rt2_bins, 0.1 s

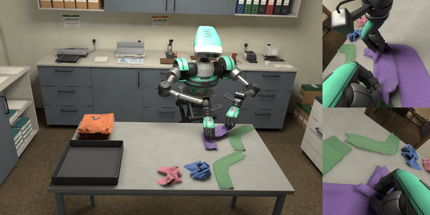R 627 -157 30, 3 10 -99, 97 -23 0, 0, tips 18 46 121, 22 62 126, 4 59 124, -13 55 122, -27 57 109. L 573 -8 70, 0 -1 -100, -62 78 -1, 0, tips 17 -46 121, 19 -60 126, 4 -56 125, -13 -52 122, -28 -54 110. Base. Camera 2065 -936 1012, -86 25 -44, 26 96 3

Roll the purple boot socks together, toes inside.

0 126 129 128 128 128 128 255 128 128 128 128 128 128 128 128 128 128 128 128 128 128 128 126 129 128 128 128 128 255 128 128 128 128 128 128 128 128 128 128 128 128 128 128 128 128 128 128
